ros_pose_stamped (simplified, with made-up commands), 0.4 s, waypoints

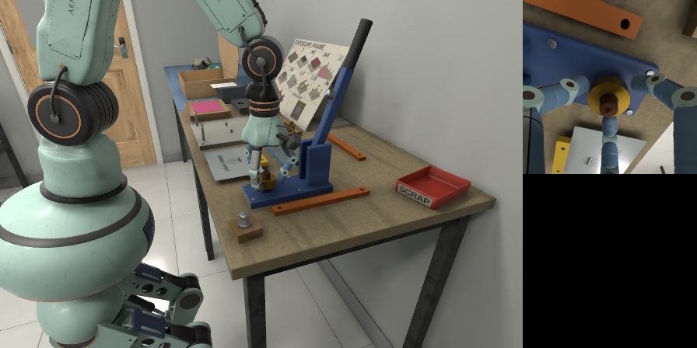R 312 -125 47, -1 1 -100, -98 22 1, 50, tips 0 -33 146, 29 17 147, -29 16 146. Base. Camera 117 -672 374, 28 83 -48, 94 -33 -3
pose: {position: {x: 0.3119, y: -0.1250, z: 0.0473}, orientation: {x: 0.624, y: -0.782, z: -0.004, w: 0.001}}
gripper: {position: 0.0504}
thumb: {thumb_x: 0.0000, thumb_y: -0.0329, thumb_z: 0.1462}
index: {index_x: 0.0286, index_y: 0.0169, index_z: 0.1467}
middle: {middle_x: -0.0291, middle_y: 0.0165, middle_z: 0.1463}
base: {forward: 0.0000, left: 0.0000, turn_left: 0.000}

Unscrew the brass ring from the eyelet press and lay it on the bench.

pose: {position: {x: 0.3118, y: -0.1249, z: 0.0469}, orientation: {x: 0.624, y: -0.782, z: -0.004, w: 0.001}}
gripper: {position: 0.0411}
thumb: {thumb_x: 0.0000, thumb_y: -0.0289, thumb_z: 0.1462}
index: {index_x: 0.0246, index_y: 0.0138, index_z: 0.1467}
middle: {middle_x: -0.0251, middle_y: 0.0145, middle_z: 0.1463}
